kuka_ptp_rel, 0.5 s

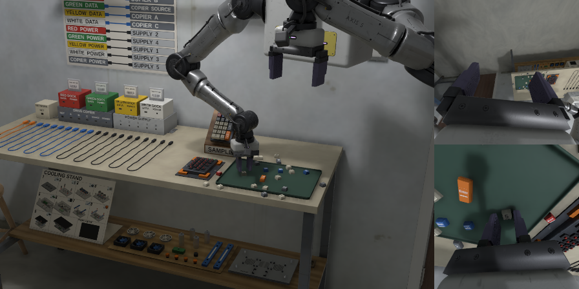R joints 4 55 -96 119 0 -64 42, 37 -243 38, 0 0 -100, 78 -62 0, 27. L joints 77 41 -58 102 85 -115 57, 524 225 538, 0 0 -100, 0 -100 0, 94. Torso joints 586. Base. Camera 1516 783 800, -74 -58 -35, -62 79 1

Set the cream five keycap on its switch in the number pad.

R: PTP_REL {A1 -0.18, A2 -1.36, A3 0.28, A4 -3.24, A5 0.11, A6 1.84, A7 -0.09}
R: GRIP(14.1)
